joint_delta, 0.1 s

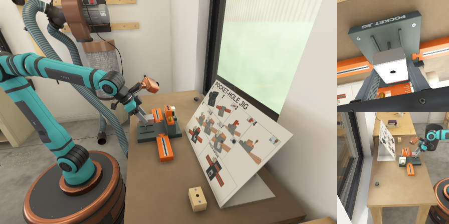R joints 11 -20 122 14 50 -27, 552 -50 96, 51 9 -86, -17 98 0, 50. Camera 684 -712 512, -2 86 -50, 100 0 -4

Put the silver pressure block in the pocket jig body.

R500500507502493497490
